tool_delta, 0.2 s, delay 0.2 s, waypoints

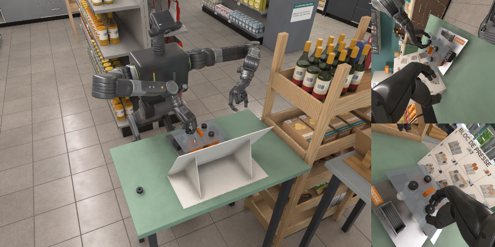R 2 887 1064, -1 100 0, 78 1 -63, 31, tips 16 24 124, 24 70 125, 6 70 125, -10 42 57, -22 41 52. L 266 820 1153, 26 88 -41, 91 -9 40, 45, tips 15 -17 124, 24 -76 125, 6 -77 125, -10 -40 66, -21 -39 59. Base. Camera 992, -1 63 78, 100 1 0

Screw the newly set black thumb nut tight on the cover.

R500501499499500425502t500499500i500500500m500501500r500499507l501498506 L500500500500500501500t500500500i500500500m500501500r500500499l500500500 B500500500
